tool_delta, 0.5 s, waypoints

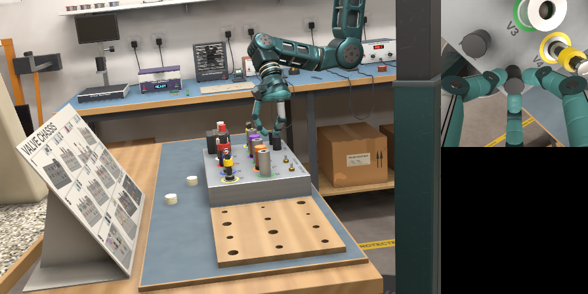R 113 353 1412, -9 100 -2, -42 -2 91, 22, tips 0 -18 153, 16 9 152, -17 10 153. Base. Camera 452, -3 26 96, 99 10 0

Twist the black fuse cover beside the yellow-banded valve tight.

R499501500500500617481t500519491i479487488m521488488 B500500500
